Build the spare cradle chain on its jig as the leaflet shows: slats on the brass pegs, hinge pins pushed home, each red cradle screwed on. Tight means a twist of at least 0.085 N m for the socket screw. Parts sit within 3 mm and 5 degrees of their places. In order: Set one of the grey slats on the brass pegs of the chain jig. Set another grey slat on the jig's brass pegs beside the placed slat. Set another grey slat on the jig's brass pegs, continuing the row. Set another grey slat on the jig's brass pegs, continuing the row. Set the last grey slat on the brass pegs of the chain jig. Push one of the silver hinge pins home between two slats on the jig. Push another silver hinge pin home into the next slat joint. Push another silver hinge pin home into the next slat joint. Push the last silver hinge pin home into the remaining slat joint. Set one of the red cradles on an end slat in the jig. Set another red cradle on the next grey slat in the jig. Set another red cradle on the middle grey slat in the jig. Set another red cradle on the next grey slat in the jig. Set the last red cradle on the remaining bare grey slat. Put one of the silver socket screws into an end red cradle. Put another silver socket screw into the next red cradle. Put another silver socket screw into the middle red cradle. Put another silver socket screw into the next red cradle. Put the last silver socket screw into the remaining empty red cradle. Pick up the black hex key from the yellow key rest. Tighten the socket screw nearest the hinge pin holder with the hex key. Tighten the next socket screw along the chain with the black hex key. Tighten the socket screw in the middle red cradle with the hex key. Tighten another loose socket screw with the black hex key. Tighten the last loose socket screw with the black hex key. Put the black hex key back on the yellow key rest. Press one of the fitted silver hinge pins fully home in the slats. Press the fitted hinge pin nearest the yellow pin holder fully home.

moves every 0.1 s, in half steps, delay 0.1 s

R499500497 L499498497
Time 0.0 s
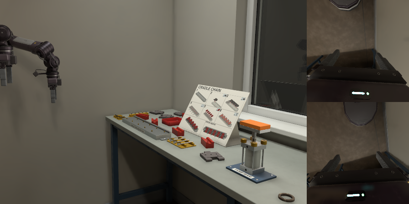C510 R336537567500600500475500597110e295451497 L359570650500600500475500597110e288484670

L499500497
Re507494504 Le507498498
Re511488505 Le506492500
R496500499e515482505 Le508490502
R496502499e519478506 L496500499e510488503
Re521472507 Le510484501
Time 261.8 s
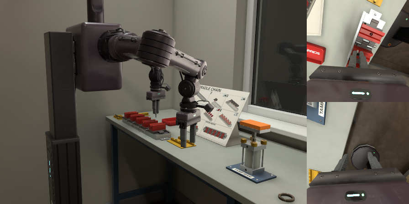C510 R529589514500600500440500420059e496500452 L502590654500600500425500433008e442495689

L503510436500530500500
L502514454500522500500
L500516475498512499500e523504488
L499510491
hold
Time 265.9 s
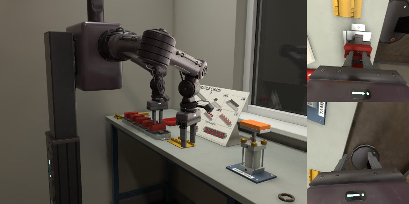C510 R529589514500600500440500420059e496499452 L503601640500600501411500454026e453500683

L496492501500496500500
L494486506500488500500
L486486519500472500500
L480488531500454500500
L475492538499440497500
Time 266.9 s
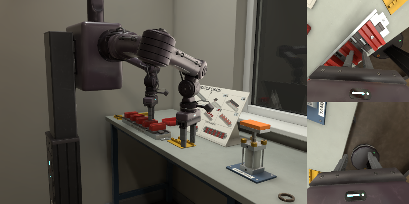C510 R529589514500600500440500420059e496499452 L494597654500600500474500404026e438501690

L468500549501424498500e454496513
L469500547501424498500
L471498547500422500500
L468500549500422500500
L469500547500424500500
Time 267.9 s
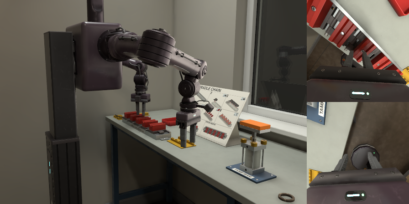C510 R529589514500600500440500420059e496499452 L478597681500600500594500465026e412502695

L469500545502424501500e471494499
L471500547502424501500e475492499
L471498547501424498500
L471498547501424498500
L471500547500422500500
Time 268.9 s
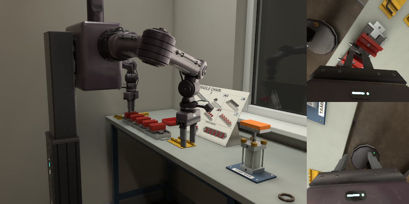C510 R529589514500600500440500420059e496499452 L462597708500600500542500591026e396501693

L471500547500422500500
L471498545502422501500
L469498545502424501500
L469498547500424500500
L469498547501424498500
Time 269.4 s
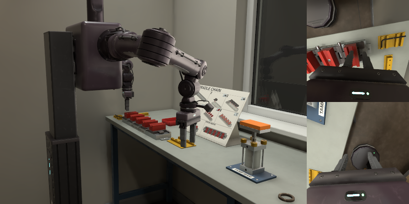C510 R529589514500600500440500420059e496499452 L454597721499600500470500595026e393501692

L471498545501424498500
L471498545500422500500
L471498545500422500500e509498505
L471500545500424500500e511498504
L471498547502424501500
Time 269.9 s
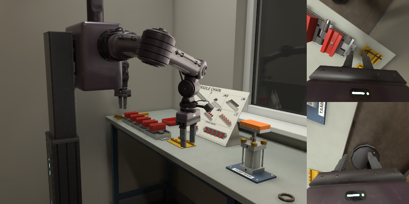C510 R529589514500600500440500420059e496499452 L446597734500600500413500550026e392501692

L469498545502424501500
L472500544500424500500
L472508542500428500500
L475516540500434500500
L477528533500444500500
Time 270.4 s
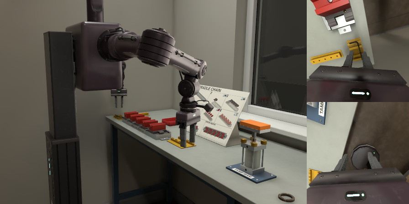C510 R529589514500600500440500420059e496499452 L439599747500600499402500481026e396502693

L484538524502458501500
L490538513502476501500
L494528505500490500500
L496514499
hold
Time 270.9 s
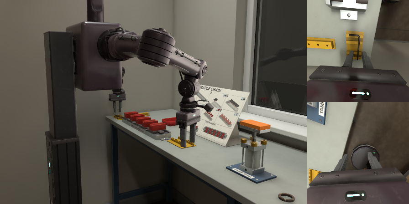C510 R529589514500600500440500420059e496499452 L436608752500600499411499455026e403508694

L499498497503500499500
hold
L499496497500500500500
hold
hold
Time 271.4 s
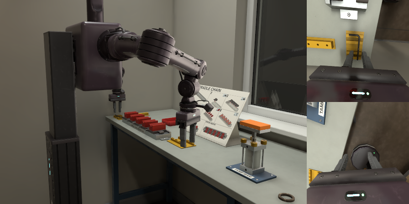C510 R529589514500600500440500420059e496499452 L436608752500600499411500455026e403508693

hold
hold
hold
L501498498
hold
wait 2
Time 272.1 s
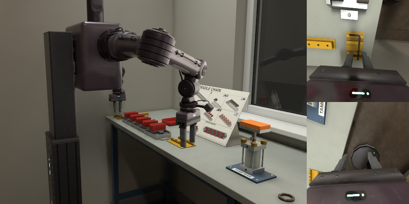C510 R529589514500600500440500420059e496499452 L436608752500600499411500455026e403508694

L497506495
L498514493502498501500
L498520493
L500522494
L499522496500498500500
L499518497
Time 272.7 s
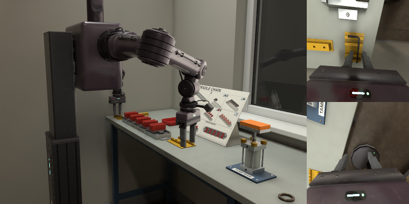C510 R529589514500600500440500420059e496499452 L436612752500600500411500454026e403510693

L499508497
hold
L499498497
hold
R499500497500500500467 L499498497500500500474
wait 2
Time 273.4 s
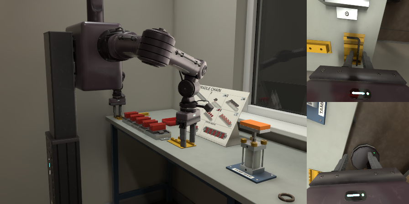C510 R529589514500600500440500420059e496499452 L436615751500600500412500453026e405511693

hold
hold
hold
hold
hold
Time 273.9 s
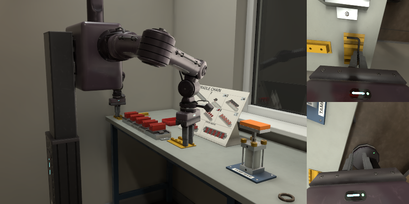C510 R529589514500600500440500420026e496499452 L436615751500600500412500453005e405511693

L499496497
L499488497
L499478497
L499462496500502500500e489476503
L499448496500504500500
L503442490499506497500
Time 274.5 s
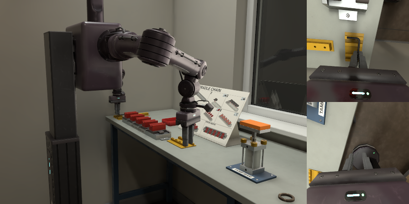C510 R529589514500600500440500420026e496499452 L436609751500600500411500454005e403508693

L505442483498512499500
L510442474496522499500
L517446466495530496500
L521460454495540496500
L526472445494548494500
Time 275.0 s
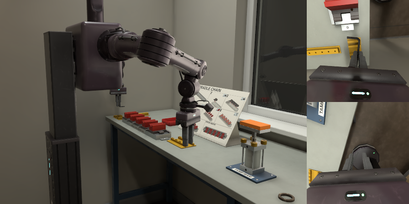C510 R529589514500600500440500420026e496499452 L438596746501600498405501469005e395502693

L529482442492552491500
L528490437492556491500
L529494434495558490500
L530494436495558490500
L530492436495558488500
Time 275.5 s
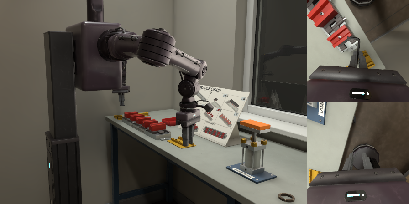C510 R529589514500600500440500420026e496499452 L447591728506599490403508525005e389499691

L530492436495556488500
L529494436494556486500
L530494436494558486500
L530494436497556484500
L531494434497556482500
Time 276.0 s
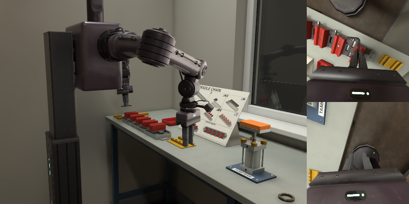C510 R529589514500600500440500420026e496499452 L455590713510598482429520567005e387499691

L529492436499556483500
L528492437499556483500
L529494436498556480500
L530494436498556479500
L530492436500554479500
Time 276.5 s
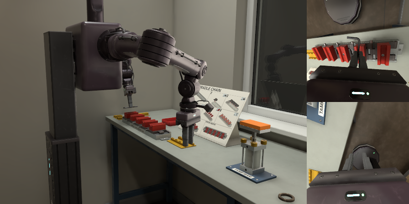C510 R529589514500600500440500420026e496499452 L464588694514595473484530594005e387499691

L530492438500554479500
L530494438501554477500
R497498501 L529494436501554475500e511498505
R497496510504508501500 L529492436501552475500
R497496524505516504500 L530490438502552473500
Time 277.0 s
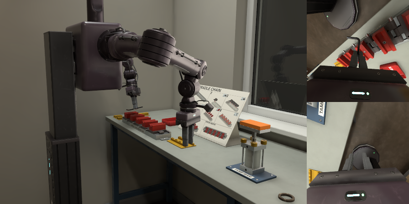C510 R529589514500600500440500420026e496499452 L473587676518592465539526588005e389500691

R495494544508528507500 L528494437502552473500
R492490565512540508500 L530494438502552473500
R491486575515546511500 L530494438503552471500
R490486579514548515500 L528492437505552470500
R490486579514550517500 L528492437505550470500
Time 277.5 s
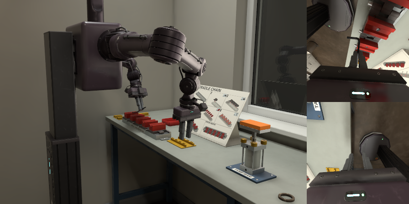C510 R528587528494599510419501441026e504497456 L481585661522588458578510562005e394501693

R490486579514550517500 L530492438505550470500
R490486579513550519500 L530492438506550468500
R490486581511548520500 L528492437506548466500e530502505
R490486579510548522500e539486535 L528494437506548466500
R490486579509548524500e539486537 L530492438506548466500
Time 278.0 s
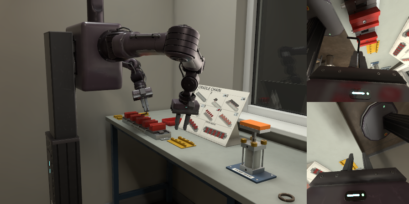C510 R525583553485595527401488488026e515495464 L490584642526583451597478513005e402503694

R492484579509546526500 L528492437506546466500
R490486579509546526500 L528494437507546464500
R490484579508546528500 L528492437508546463500
R490484579508544530500 L528492437508544463500
R492484579507542531500 L528492437508544461500
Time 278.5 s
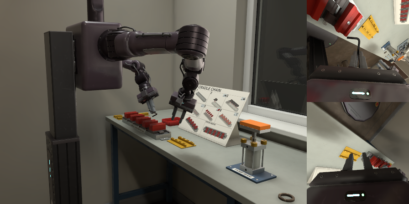C510 R523580575477588543412463529026e524494474 L499582625529578444580448469005e412505694

R491484577506542533500 L528492437510544461500
R491484577504542535500e525510541 L527492439509540463500
R491484577504540535500e526508544 L526492445509536465500
R491484575502538534500 L519494460506528473500
R491486570502534534500 L510496476503518482500
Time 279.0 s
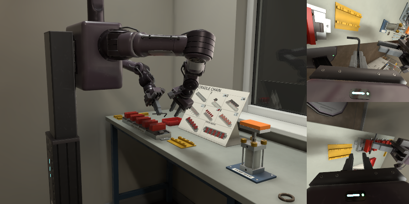C510 R521576595470578555441440554026e531497485 L506580610532572439544432442005e424509693

R492488552502526526500 L504498489
R494492532502516515500 L499498496501502496500
R498496514
R499498502501502503500 L496498499500500500500
hold
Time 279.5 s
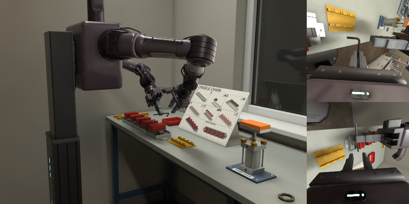C510 R520574607467571562467429563026e534501492 L508580606533571438533429437005e426510692

hold
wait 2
R496498501
L497500501
hold
hold
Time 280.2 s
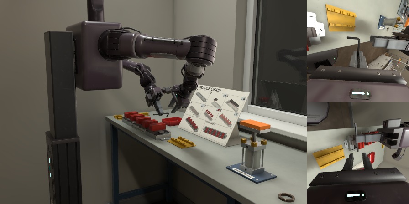C510 R520574607466570563467429562026e534501492 L508580607533571438533429437005e426510692

hold
R494506505
R493512510499500497500
R491516516
R488518517
R488520517
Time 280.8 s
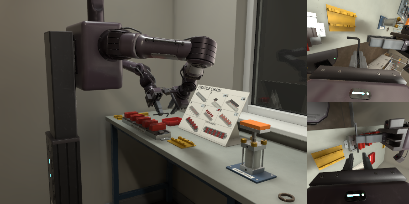C510 R519576609467571562466430563026e535502495 L507580607533571438533429437005e426510692

R489518515
R490516513
R492514512
hold
R497500501
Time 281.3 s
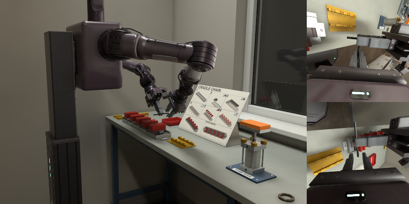C510 R516581614467571562466430563026e537505500 L507580607533571438533429437005e426510692

hold
hold
R497498497500500500474
hold
hold
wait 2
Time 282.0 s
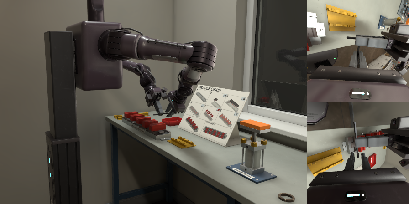C510 R516581614467571562466430563012e537506500 L507580607533571438533429437005e426510692

hold
hold
hold
L498498499500500500521
hold
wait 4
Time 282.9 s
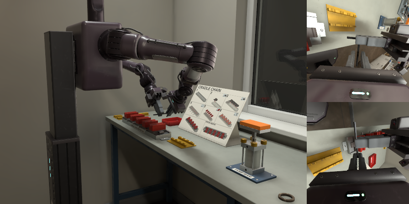C510 R516581614467571562467430563004e537506500 L507580607533571437533429437024e426510692

L495494503
L493488508
L488478517
L484470524
L484468524
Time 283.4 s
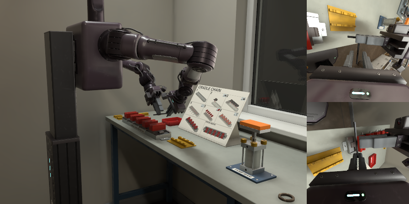C510 R516582614467571562467430563004e537506500 L506577609533571438533429437026e423508693

L487474521
L492484512
hold
L498498499
hold
